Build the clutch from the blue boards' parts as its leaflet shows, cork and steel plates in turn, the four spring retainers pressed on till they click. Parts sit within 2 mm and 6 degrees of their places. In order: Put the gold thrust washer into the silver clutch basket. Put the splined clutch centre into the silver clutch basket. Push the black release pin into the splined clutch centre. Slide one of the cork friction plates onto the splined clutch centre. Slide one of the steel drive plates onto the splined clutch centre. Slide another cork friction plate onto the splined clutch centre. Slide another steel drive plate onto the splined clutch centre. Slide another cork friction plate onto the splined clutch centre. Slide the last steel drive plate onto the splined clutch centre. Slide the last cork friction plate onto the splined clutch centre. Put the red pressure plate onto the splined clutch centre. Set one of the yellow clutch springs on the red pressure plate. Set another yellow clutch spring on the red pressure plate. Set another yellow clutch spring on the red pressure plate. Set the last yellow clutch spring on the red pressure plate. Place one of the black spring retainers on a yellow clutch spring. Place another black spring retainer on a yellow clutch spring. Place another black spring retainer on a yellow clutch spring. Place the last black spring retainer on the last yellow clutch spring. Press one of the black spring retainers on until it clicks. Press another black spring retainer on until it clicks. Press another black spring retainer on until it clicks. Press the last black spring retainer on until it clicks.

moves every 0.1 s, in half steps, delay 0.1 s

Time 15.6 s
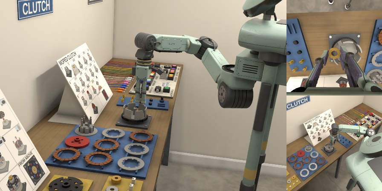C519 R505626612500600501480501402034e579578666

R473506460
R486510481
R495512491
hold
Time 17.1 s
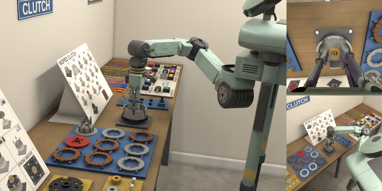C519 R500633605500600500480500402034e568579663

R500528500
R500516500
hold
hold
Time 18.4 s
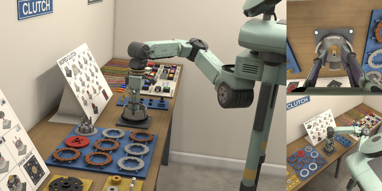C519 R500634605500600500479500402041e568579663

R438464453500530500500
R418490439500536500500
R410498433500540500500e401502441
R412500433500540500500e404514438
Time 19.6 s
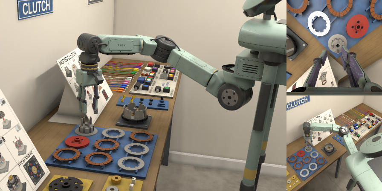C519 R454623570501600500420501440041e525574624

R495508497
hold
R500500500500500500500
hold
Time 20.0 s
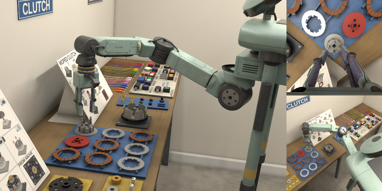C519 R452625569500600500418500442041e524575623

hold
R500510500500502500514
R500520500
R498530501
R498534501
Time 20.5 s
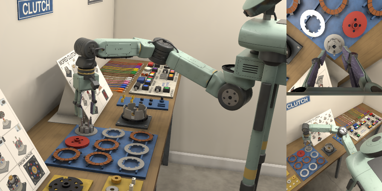C519 R452628569500600500418500443051e524576623

R498532501
R500526500
R502514499
hold
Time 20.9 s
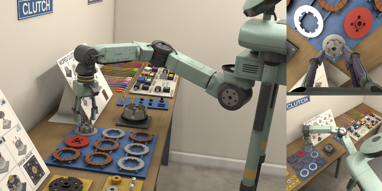C519 R452634569500600500418500443055e523579624

hold
R500500500500500500486
hold
hold
hold
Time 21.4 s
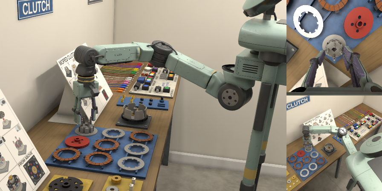C519 R452634569500600500418500443052e523579624

hold
hold
R500496500500500500494
R503484503
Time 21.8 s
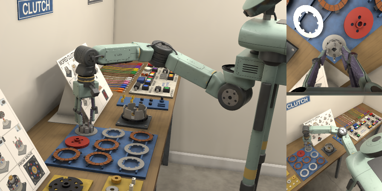C519 R452634569500600500418500443045e523579624

R509470508
R528460523
R550456539
R566456551
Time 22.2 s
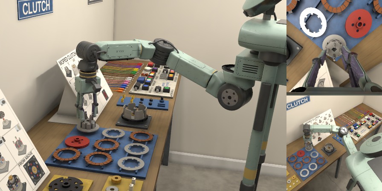C519 R455629571500600500418500443045e526576627

R573458556
R575460559
R578464559e567492561
R578472562e567512564
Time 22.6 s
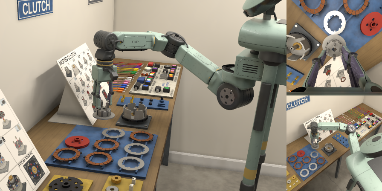C519 R468621581499600500418500443045e539570640

R581480565e571516563
R578488562e574508555
R574494557e576504548
R563498548
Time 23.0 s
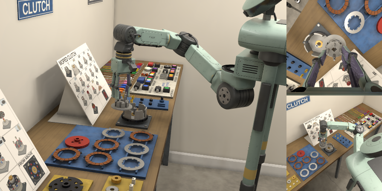C519 R487616597499600500418499443045e555572654

R551500540
R532506525
R516512512
R507508505
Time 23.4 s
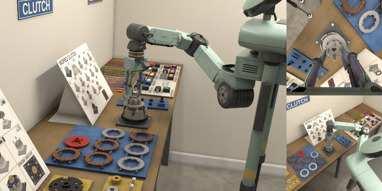C519 R498616605500600500418500443045e567574661

R501502502
R500498500500498500500
hold
hold
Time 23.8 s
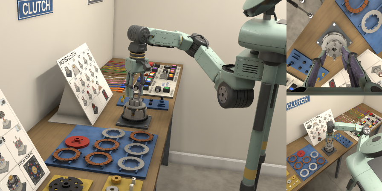C519 R499617606500600500418500442045e568575661

R500508500
R500516500
R500520500
R500520500
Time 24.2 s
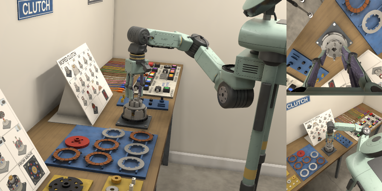C519 R499619606500600500419500442045e568575661

R500526500
R500530500
R500526500
R500518500
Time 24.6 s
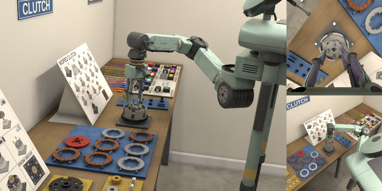C519 R499624606500600500418500442045e567578662

R500508500
hold
hold
R500500500500500500510
R500500500500500500507
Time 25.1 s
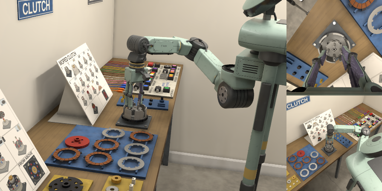C519 R499628606500600500418500442045e567579663

hold
hold
R500492500
R500476500
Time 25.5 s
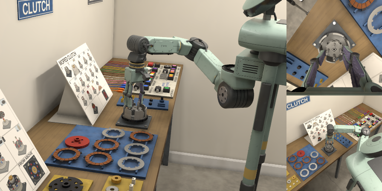C519 R499628606500600500418500442052e567579663

R506460510500504500500
R515450527500512500500
R528464550500520500500
R542492575500526500500
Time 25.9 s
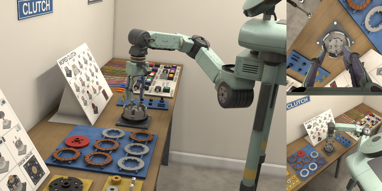C519 R500620608500600500416500445052e570576663

R549516590500528500500
R552522593500528500500
R552522593500530500500
R552522593499528498500e587516509
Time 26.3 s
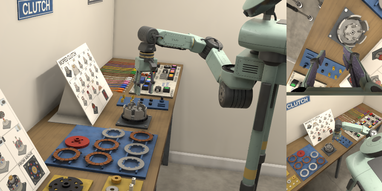C519 R510621626499600500407500463052e588579668

R552522593500528497500
R552522593502530499500
R551522591502528499500e577500491
R549520590502528499500e575482482
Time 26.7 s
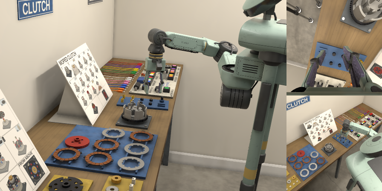C519 R522626646500600500401500485052e607583669

R544518581502526499500e559490486
R538516568501520502500e545504490
R526518549500514500500
R515518527502508499500
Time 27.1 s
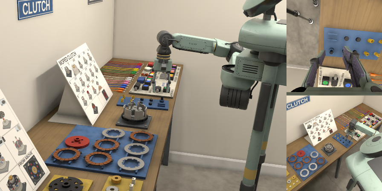C519 R531630664500600500400500503052e621582666

R505514512502504499500
hold
R500500500
hold
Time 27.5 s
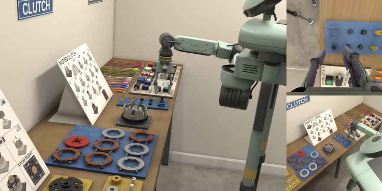C519 R533633668500600500400500507052e622584666

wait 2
R500504500500500500468
R500508500
R500514500
R500518500
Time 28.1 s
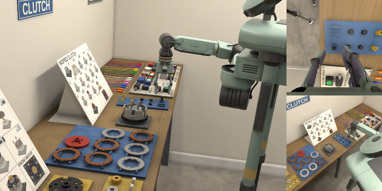C519 R533633668501600500400500507048e623584666

R500522500
R502522499
R502514499
hold
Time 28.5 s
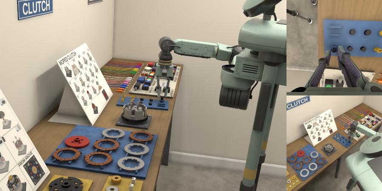C519 R533638668501600500400501507020e623586667

hold
R500500500500500500489
hold
hold
hold
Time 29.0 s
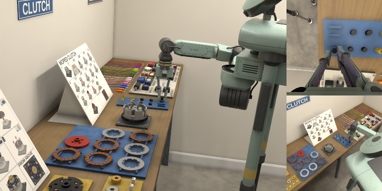C519 R534638668500600500400500507015e623586667

R500498500
R500486500
R499470498
R490456482500508500500
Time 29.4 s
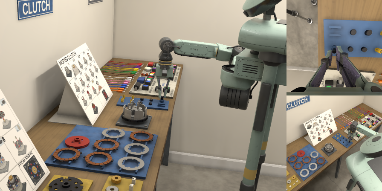C519 R534638668501600500400501507011e623586666

R479448460500514500500
R467454438500518500500
R458464422500520500500
R455472415500520500500
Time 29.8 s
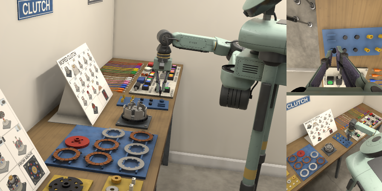C519 R529627660500600500401500516011e618579666

R453472413500520500500
R453472413498522501500e435476498
R456472413498522501500e429490501
R456472413498520501500e428480494
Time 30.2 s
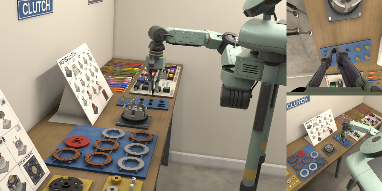C519 R519621641500600501405500532011e605571665

R455472415498520501500e423484491
R453472413500522500500e414492490
R453476413499522498500e410500488
R456482416498520501500e413500483
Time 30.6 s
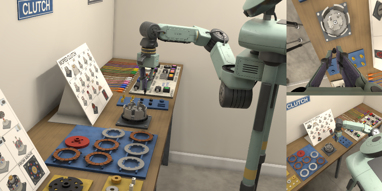C519 R509615622500600501411500546011e588568663

R458494422498518501500e426494479
R474520451500516500500
R487542476500514500500
R498542494498508501500
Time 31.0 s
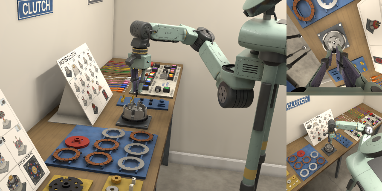C519 R501614606501600501419500558011e572567659

R500526500
R501514502498502501500
hold
R500500500500500500500
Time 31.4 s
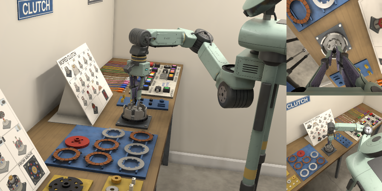C519 R501621606500600500421500562011e572569660

hold
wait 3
R500506500499500498500
R500514500498502494500
R498516501
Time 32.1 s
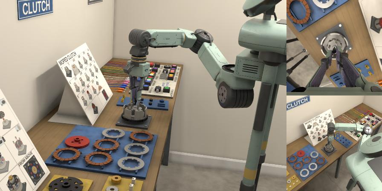C519 R501622606501600499421501562011e572569660

R498512501
R500508500
hold
hold
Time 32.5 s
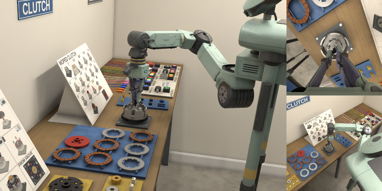C519 R501623606503600499422503562011e571570660

hold
hold
R499504498
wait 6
R499502498500500500537
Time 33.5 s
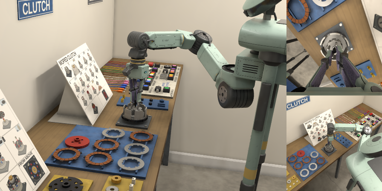C519 R501624606503600499422503562011e571571661

hold
hold
hold
hold
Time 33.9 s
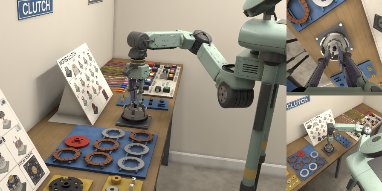C519 R501624606503600499422503562028e571570660

hold
hold
hold
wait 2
R497486497500500500540
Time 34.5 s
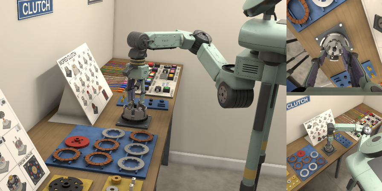C519 R501624605503600499422503562048e571571660

R492474488500500500540
R477480464500500500540e455512488
R460494439498500501540e428522478
R450508422500500500540e416508462
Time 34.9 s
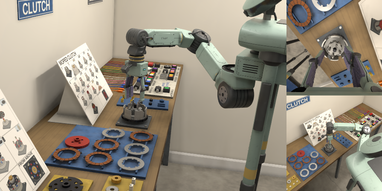C519 R498620602503600499422503562062e566571659

R446514414501502502536e417496450
R445514413
R445516413
R445518415
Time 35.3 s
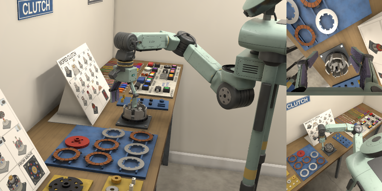C519 R487622584502600499422502563096e548571649

R445518413
R445516413
R443516414500500503500
R445516415
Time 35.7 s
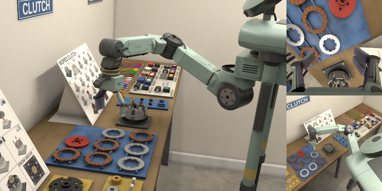C519 R475626565503600499422503563106e532572634

R444518411500502503500
R444518411
R446516414
R443516414500500503500
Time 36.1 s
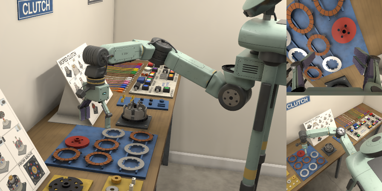C519 R463630546502600500423502564106e520575615

R442516412
R445516415
R450516422
R456514435501502504500
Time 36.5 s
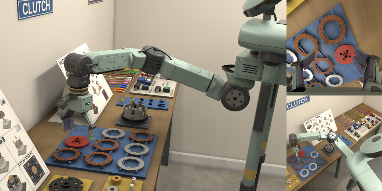C519 R451633527502600500423502564106e512580592

R465512448
R478514469
R487516485
R493510495
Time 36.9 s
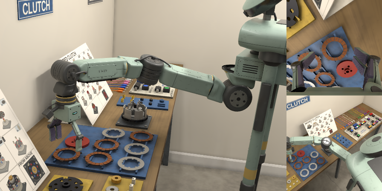C519 R444636515501600500423500564106e511584574

R497504500
hold
hold
R500500500
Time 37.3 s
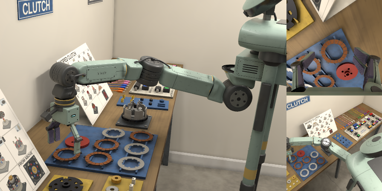C519 R443637515500600500423500564106e510585574

hold
hold
R500510500
R500522500
R500532500
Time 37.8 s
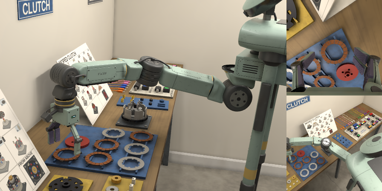C519 R443639515500600500423500564106e510586574

R500534500
R500528500
R500518500
hold
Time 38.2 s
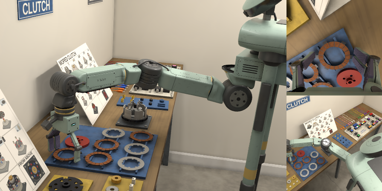C519 R443645515500600500423500564106e510588575

R500502500
hold
hold
R500500500500498500493
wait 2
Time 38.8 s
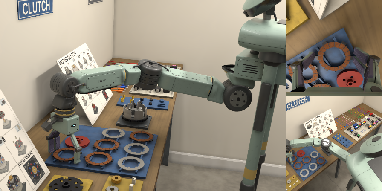C519 R443646515500600500423500564105e510589575

hold
R500490500
R500474500
R509456511
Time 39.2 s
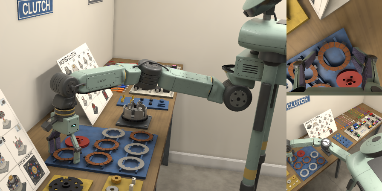C519 R443646515500600500423500564100e510589575

R522446531
R534450558
R548464580
R556476592
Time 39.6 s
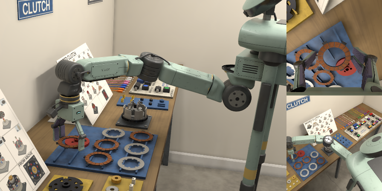C519 R447635521500600500423499564100e511582585

R560480596
R560482593
R559480592
R559480595
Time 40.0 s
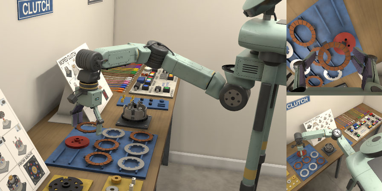C519 R458631539499600500423499564100e518576610

R559480595
R559482595e552510590
R559482595e556518589
R559482595e564510582
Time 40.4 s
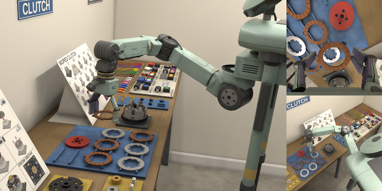C519 R473626561499600500423499564100e529573631

R559480592
R559482595
R558488593
R559492595
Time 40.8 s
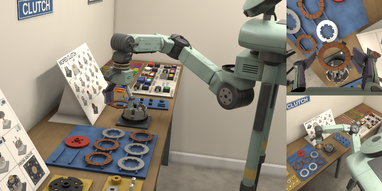C519 R485622581499600500423499564100e545574648

R558496593
R549514577e579504542
R528538544e549508526
R513546521
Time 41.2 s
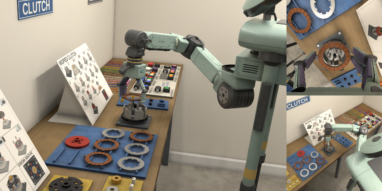C519 R497622600499600500423499564100e564576660

R504538507
R501522502
R500508500500502500500
hold
